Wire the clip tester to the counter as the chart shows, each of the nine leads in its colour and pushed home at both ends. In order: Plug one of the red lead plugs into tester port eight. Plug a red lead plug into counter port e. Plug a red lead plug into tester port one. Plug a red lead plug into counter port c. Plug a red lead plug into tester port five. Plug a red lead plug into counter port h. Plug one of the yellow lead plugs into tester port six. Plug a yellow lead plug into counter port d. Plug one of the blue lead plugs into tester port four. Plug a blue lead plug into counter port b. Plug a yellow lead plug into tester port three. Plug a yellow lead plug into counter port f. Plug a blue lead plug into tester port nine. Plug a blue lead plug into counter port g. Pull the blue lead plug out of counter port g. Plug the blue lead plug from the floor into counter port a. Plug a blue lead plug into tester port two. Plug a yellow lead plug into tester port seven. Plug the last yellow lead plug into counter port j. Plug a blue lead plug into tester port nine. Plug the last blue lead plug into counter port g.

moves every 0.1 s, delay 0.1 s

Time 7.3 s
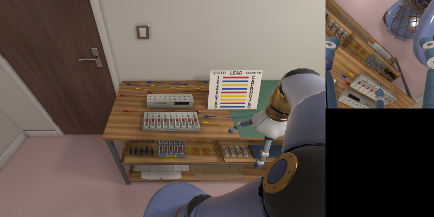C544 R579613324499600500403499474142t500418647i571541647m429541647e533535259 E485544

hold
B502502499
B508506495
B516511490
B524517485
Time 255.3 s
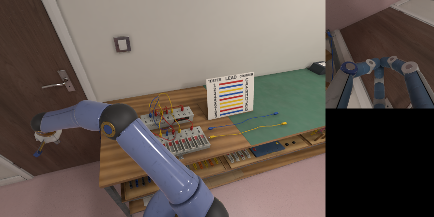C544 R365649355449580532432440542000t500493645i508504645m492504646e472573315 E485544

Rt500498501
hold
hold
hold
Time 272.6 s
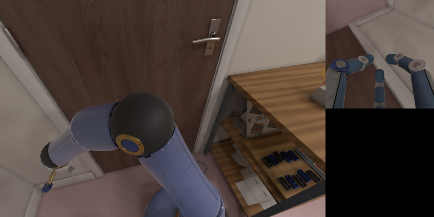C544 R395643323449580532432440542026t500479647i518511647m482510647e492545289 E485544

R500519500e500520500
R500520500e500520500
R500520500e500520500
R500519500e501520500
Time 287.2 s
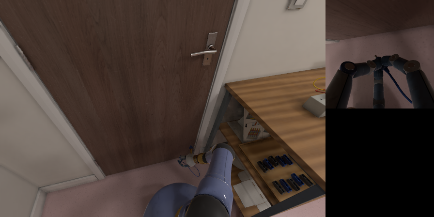C544 R533773387435570528565571473003t500496642i511504645m489503645e568654336 E485544

R500482500e500482500
R500482500t500508496m533490475e500482500
R500482500e499482500
R500482500i468490477e499482500
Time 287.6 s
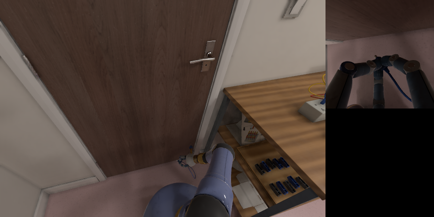C544 R533772387435571528565571473003t500496642i511504645m489503645e568654336 E485544

R500481500e500481500
R500480500t500507496i469491477m533491475e501480500
R500481500e500481500
R500481500e500481500
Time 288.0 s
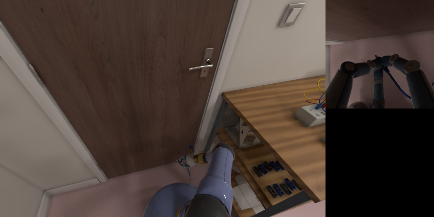C544 R533772387435571528565571473003t500496642i511504645m489503645e568653336 E485544

R500481500e500481500
R500482500e500482500
R500484500t500506496e499484499
R500482500i468491477e500482499
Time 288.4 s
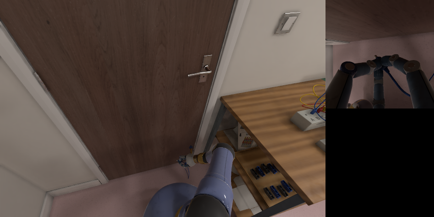C544 R533772387435571528565571473003t500496642i511505645m489504645e568653336 E485544

R500480500t500506497e500480500
R500480500e500479500
R500480500e500480500
R500481500t500506497e500481500
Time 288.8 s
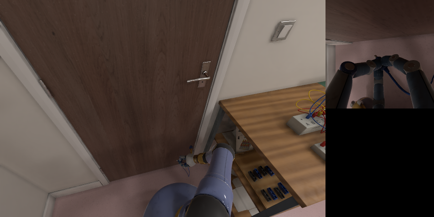C544 R533772387435571528565571473003t500495642i511504645m489503645e568654336 E485544

R500482500m533492475e500482500
R500483500e500483500
R500482500t500505497e500482500
R500483500e500483499
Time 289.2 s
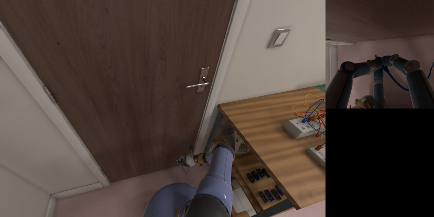C544 R533772387435571528565571473003t500495643i511505645m489504645e568654336 E485544

R500483500e499483499
R500481500t500505498i468492477m534492475e499481500
R500482500e499482500
R500485500e499485499
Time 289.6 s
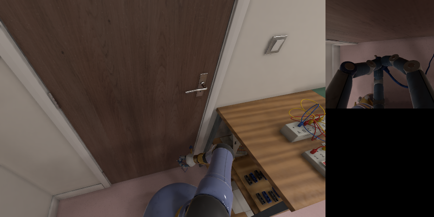C544 R533773387435570528565571473003t500495642i511505645m489504645e568654336 E485544

R500488499e497489498
R500491499t500504498m534492474e498491498
R500494500e500494499
hold
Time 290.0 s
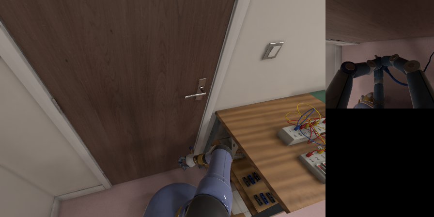C544 R533774387435570528565571473003t500495643i511505645m489504646e567656335 E485544

hold
hold
hold
Rt500503498
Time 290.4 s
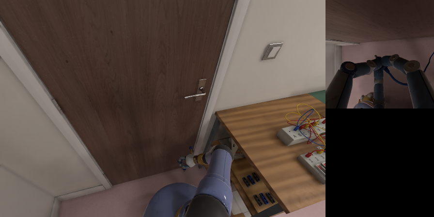C544 R533774387435570528565571473003t500495643i511505645m489504646e567656335 E485544

hold
hold
Rt500503499
hold
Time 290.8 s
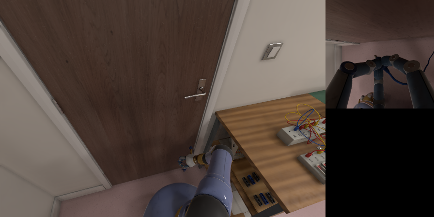C544 R533774387435570528565571473003t500495643i511505645m489504645e567656335 E485544

hold
Rm535493474
hold
hold
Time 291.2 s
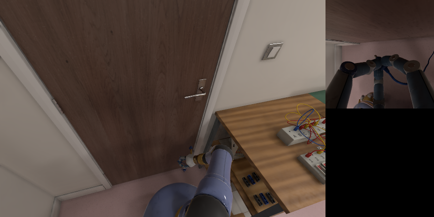C544 R533774387435570528565571473003t500495643i511505645m489504645e567656335 E485544

Rt500502499i467492476
hold
hold
R495488497499500497500
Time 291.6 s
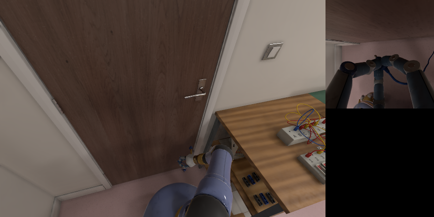C544 R533774387435570528565571473003t500495643i511505645m489504646e567656335 E485544

R489475494498499493500i467493476
R484464491497498489500
R480456488497498486500
R478450485496497485500
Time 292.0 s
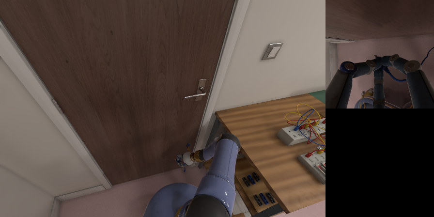C544 R529763384444579525574561471003t500495643i511505645m489504646e571640340 E485544

R476446484495496484500
R475445484495496484500
R476446483494496485500m535492473
R476446483494496487500
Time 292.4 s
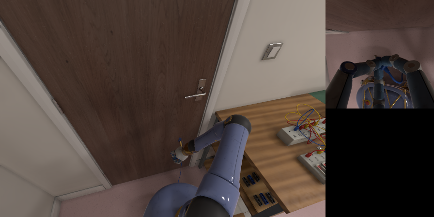C544 R519740378464591518587540472003t500495643i511505645m489504645e572613342 E485544

R475448482494496489500t500501500
R476447482495495492500
R475444484496496494500
R475444485496496496500
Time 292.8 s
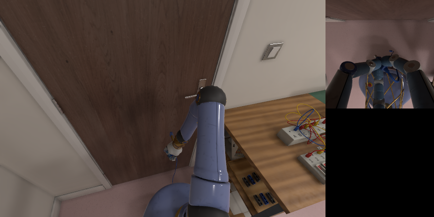C544 R509717371476597511593526476003t500495643i511505645m489504645e540581345 E485544

R475445486496496499500
R476446487496496501500
R476446488496496503500
R475446490497496505500
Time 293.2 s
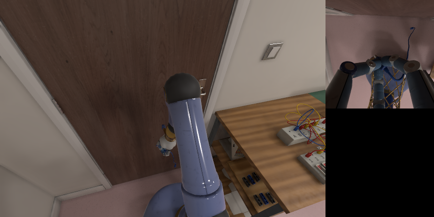C544 R498692365476597505595525480003t500495643i511505645m489504645e512560329 E485544

R474446492498496507500
R474446493498496509500
R474446494499496510500
R475446495499497511500
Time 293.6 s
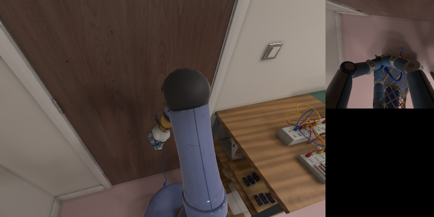C544 R487668361465594502592535485003t500495643i511505645m489504645e511547311 E485544

R474445495500497512500
R474446495500497513500
R474446494500497513500
R474446495500498513500
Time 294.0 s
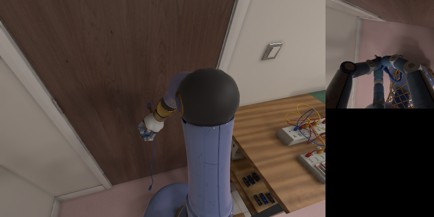C544 R475644359449586501585551489003t500495643i511505645m489504645e517539297 E485544

R474446495501498514500
R474446494501498514500
R474446494501498513500
R474446495501499513500
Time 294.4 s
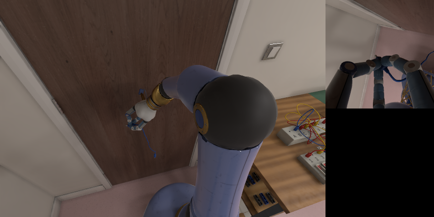C544 R463620356434575501575566493003t500495643i511505645m489504645e522536286 E485544

R474446495501499513500
R475446495501499513500
R475445496501499512500
R476444496502499512500
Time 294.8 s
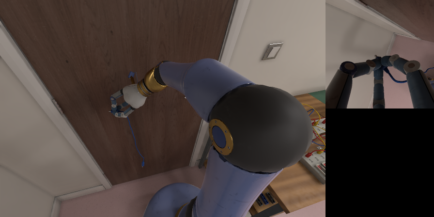C544 R452596354421562501562579495003t500495643i511505645m489504645e525535279 E485544

R477444497502499511500
R479443499501499510500
R480442500501500510500
R481443500501500509500m535493473
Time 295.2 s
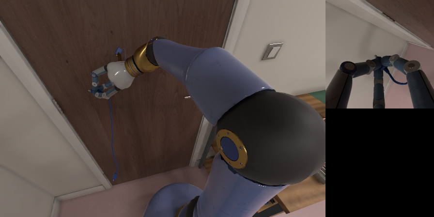C544 R442571352413550501550587498003t500495643i511505645m489504645e527534276 E485544

R483444501501500508500
R485450502501500507500
R487456502501500506500
R490465501
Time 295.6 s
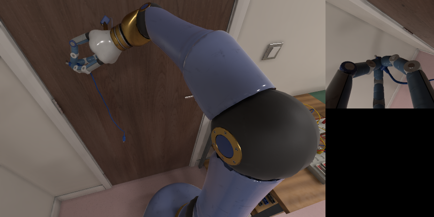C544 R435548352409541502541591499003t500495643i511505645m489504645e525534277 E485544

R492474501500500503500
R496485501
hold
hold
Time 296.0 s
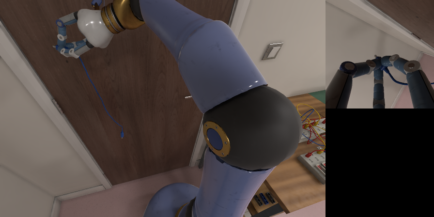C544 R432538352408538502538592499003t500495643i511505645m489504645e524535280 E485544

hold
R500500500
Rt499500500
hold
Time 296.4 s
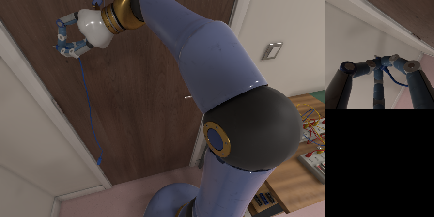C544 R432539352407538502538593499003t500495643i511505645m489504645e524535279 E485544

hold
hold
hold
hold
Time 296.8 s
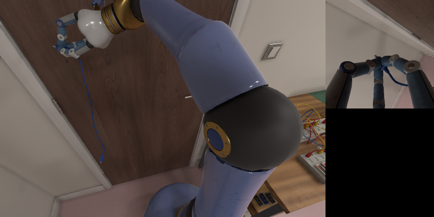C544 R432539352407538502538593499004t500494643i511505645m489504645e524535279 E485544

Ri467492475
hold
hold
Rt499501500
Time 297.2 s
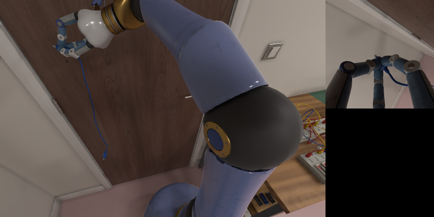C544 R432539352407538502538593499004t500494643i511505645m489504645e524535279 E485544

Rt499501500
Rt499501500
Rt499501500
Rt499501500
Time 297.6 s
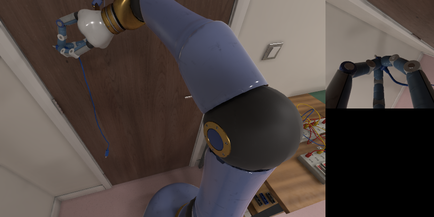C544 R432539352407538502538593499003t500494643i511505645m489504645e524535279 E485544

Rt499501500
Rt499501500
Rt499501500
Rt499501500
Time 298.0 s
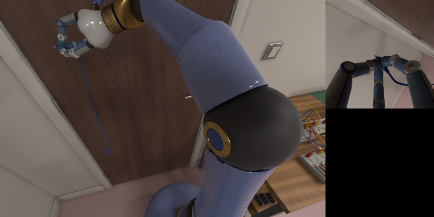C544 R432539352407538502538593499003t500495643i511505645m489504645e524535279 E485544

Rt499501500
Rt499501500
Rt499501500
Rt499501500
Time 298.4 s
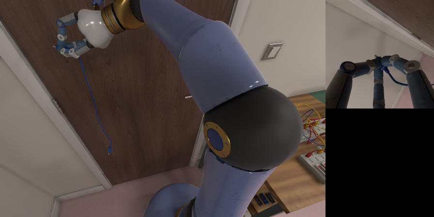C544 R432539352407538502538593499003t500495643i511505645m489504645e524535279 E485544

Rt499501500
Rt499501500
Rt499501500
Rt499501500
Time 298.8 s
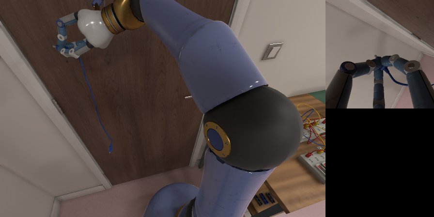C544 R432539352407538502538593499003t500495643i511505645m489504645e524535279 E485544

Rt499501500
Rt499501500
hold
hold
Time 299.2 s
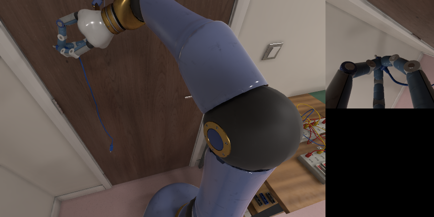C544 R432539352407538502538593499003t500495643i511505645m489504645e524535279 E485544

hold
hold
hold
hold
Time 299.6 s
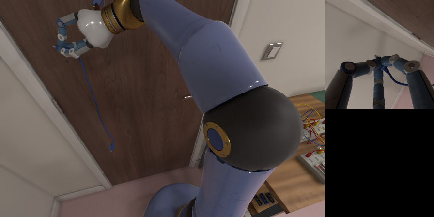C544 R432539352407538502538593499003t500495643i511505645m489504645e524535279 E485544

Rt499500500
Rt499500500
Rt499501500
Rt499501500
